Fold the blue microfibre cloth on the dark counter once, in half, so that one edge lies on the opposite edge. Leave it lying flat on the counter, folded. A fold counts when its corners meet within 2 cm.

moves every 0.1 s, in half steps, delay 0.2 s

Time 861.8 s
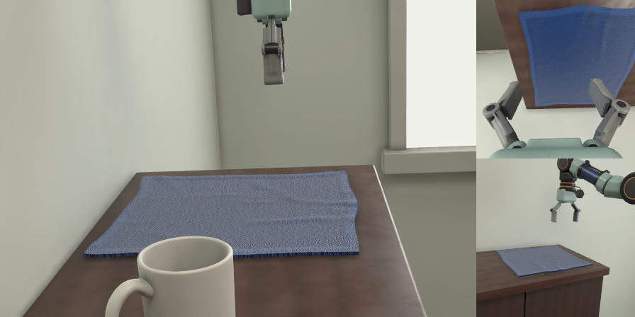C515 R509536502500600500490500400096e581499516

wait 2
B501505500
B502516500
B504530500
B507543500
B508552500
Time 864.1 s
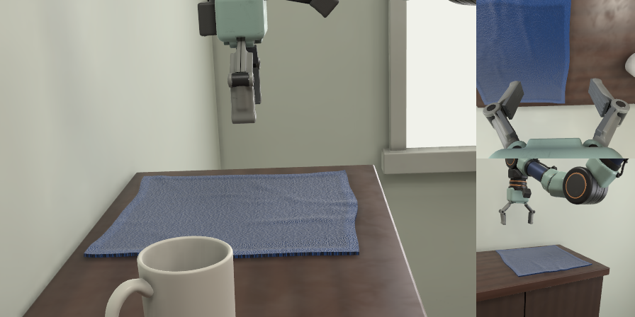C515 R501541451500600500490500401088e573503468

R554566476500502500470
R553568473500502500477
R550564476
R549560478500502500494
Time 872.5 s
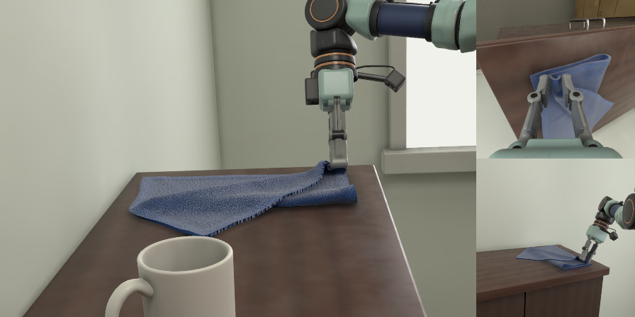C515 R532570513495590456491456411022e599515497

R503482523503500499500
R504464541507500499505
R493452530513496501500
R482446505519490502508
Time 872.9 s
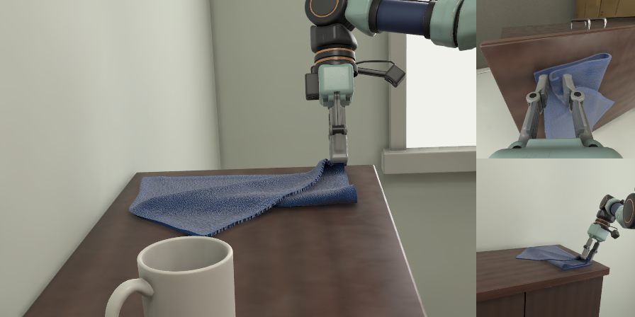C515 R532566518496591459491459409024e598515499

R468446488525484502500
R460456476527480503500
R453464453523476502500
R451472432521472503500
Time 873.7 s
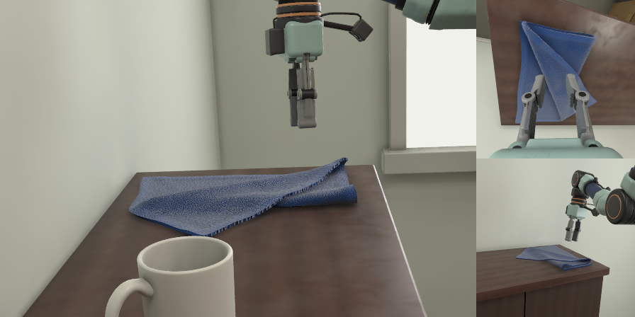C515 R515550500499599489522489403032e587512489

R443484416508470501500
R437482420508470501500
R433482424505470502500
R429482429505468502500
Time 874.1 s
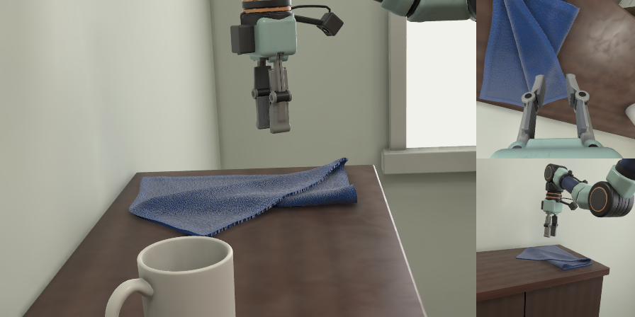C515 R503546481500600496543497410032e577507481

R424482436504468502500
R428484444502472501500
R457490470502482501500
R486498492
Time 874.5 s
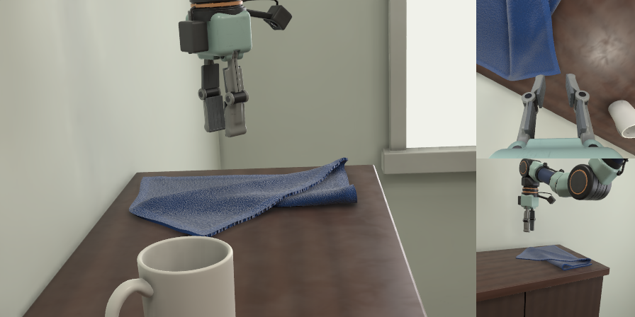C515 R487542467501600500563500422032e562494474

R499502502
hold
hold
hold
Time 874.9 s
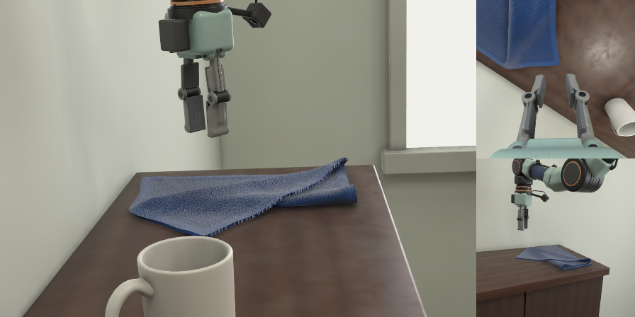C515 R485542465500600501565500424032e561493473

hold
R499502502
hold
hold
hold
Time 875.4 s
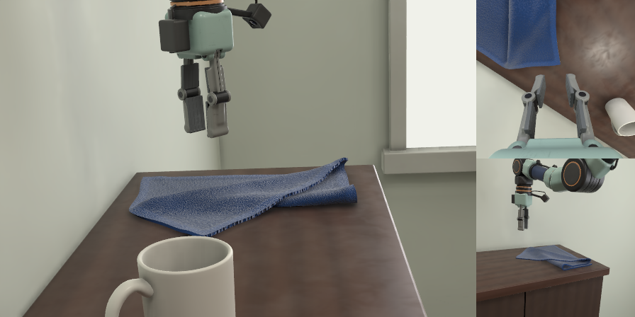C515 R485542466500600500565500424032e561493473

R500504500
R500516500e502516501
R502532501e500534500
R502546501e502544501
R500548500e500542500
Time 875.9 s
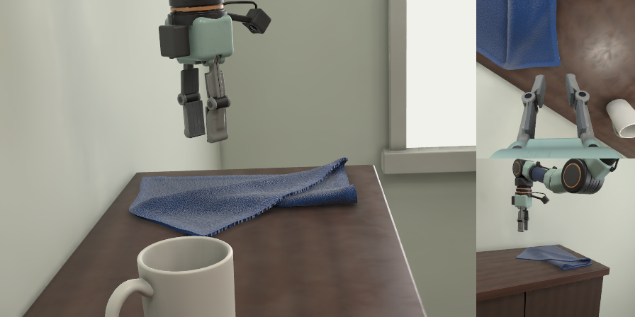C515 R485546466500600500565500424032e561496473

R500544500e500540500
R500540500e500540500
R500540500e500540500
R500538500e500540500
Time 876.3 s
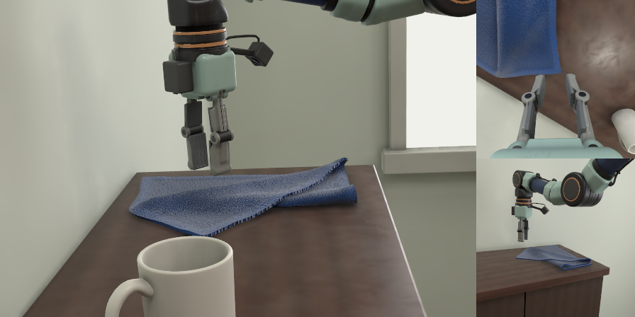C515 R485556466500600500565500424032e561505473

R500528500e499538502
Re497526501
hold
hold
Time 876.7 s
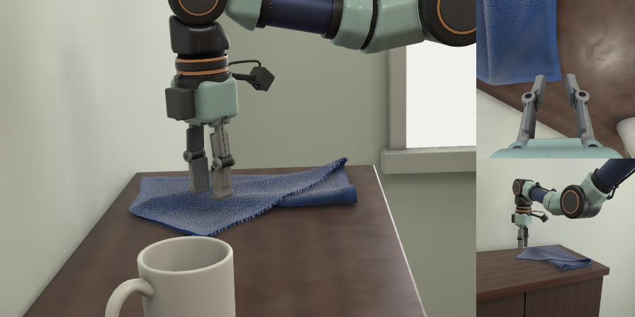C515 R485562466500600500565500424032e561513473

hold
hold
R498520505500490500500
R498538510500480500500
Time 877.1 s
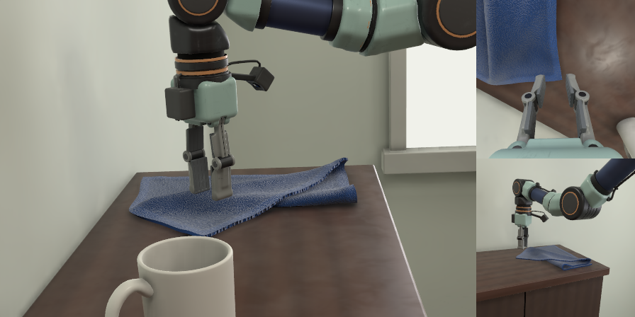C515 R485562466500600500565500424032e561513473

R499544508500484500500
R498542504500490500500
R499534502
R499526502499498502490
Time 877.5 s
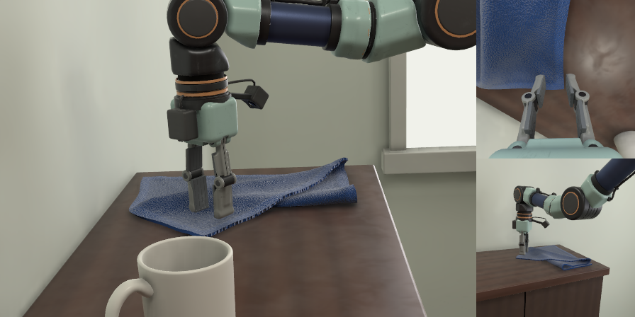C515 R485571467501600500573500432032e561513474

R497514503
R493506506500500500490
R493506506500500500490
R495504507500500500490
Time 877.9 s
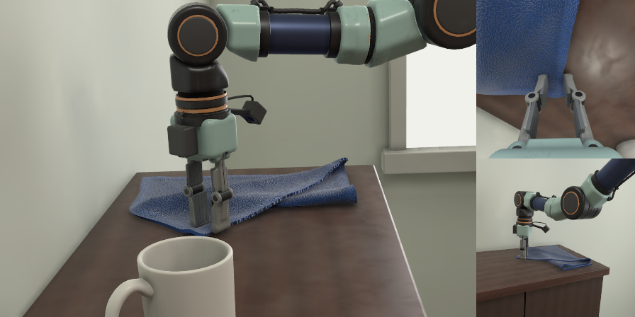C515 R484574468500600500574500433021e560512474

R495504507500500500492
R495504507500500500494
R498504505498500499495
R500502504
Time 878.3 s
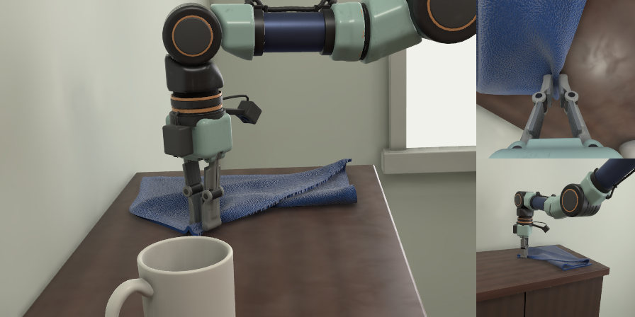C515 R482574469500600500574501433006e559511475

R502490505
R501476512
R502460521
R502454525
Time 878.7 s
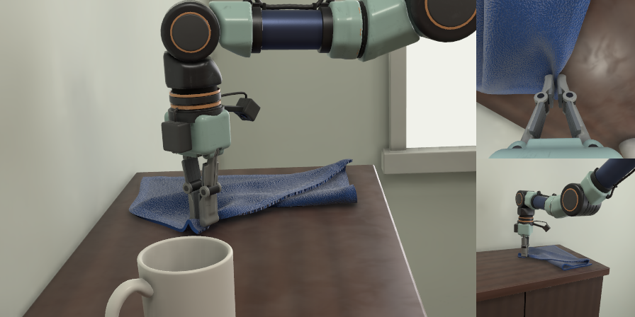C515 R482571471500600500574500433004e559511476

R503472517
R501490507
hold
hold
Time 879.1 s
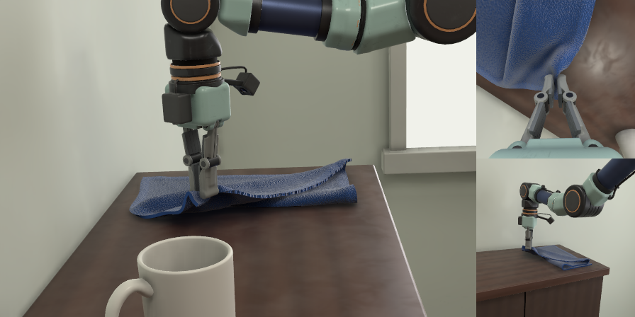C515 R483565474500600500574500433004e559511477

hold
hold
R501500498
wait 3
R497490512497514503500
R494480524493526506500
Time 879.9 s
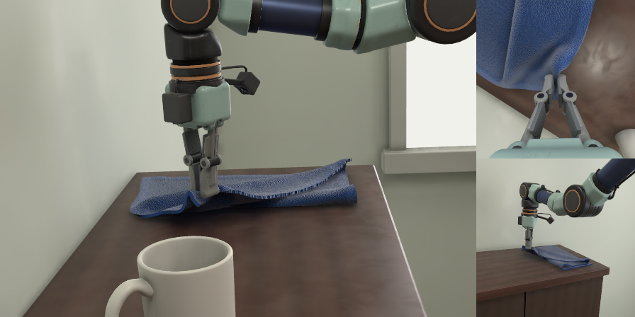C515 R483565474500600500574500433004e559511477

R493476530492530508500
R491476531490530509500
R489478535490530509500
R487480538490530507500
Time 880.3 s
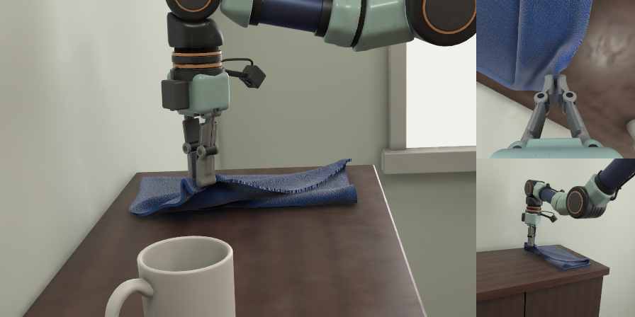C515 R481561479495600495560499420004e560513481

R485480539489530506500
R481478542489530506500
R479480548489530506500
R478484549487528505500
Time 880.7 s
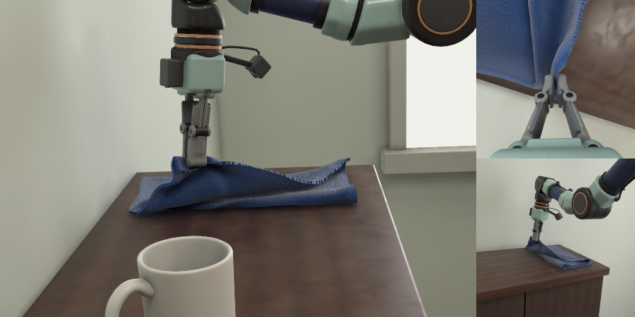C515 R478556487488599489541495409004e560512487

R477490553487530505500
R474498559487530505500
R473502560488528503500
R475506561488526503500
